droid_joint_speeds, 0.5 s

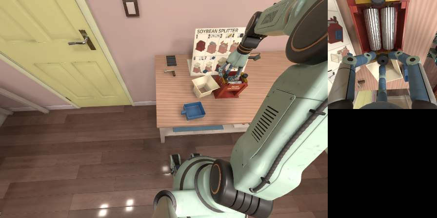R joints 20 23 90 3 61 -168, 479 -178 149, -1 0 -100, -83 56 1, 35, tips 0 -26 146, 22 12 147, -22 13 146. Torso joints 271. Base. Camera 36 207 620, 46 -2 -89, -5 -100 0

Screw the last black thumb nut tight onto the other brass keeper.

[0.00, -0.01, 0.01, 0.01, 0.00, 0.52, 0.93, 0.000, 0.017, 0.000, -0.015, -0.009, 0.000, 0.015, -0.007, 0.000, 0.000, 0.000, 0.000, 0.000]
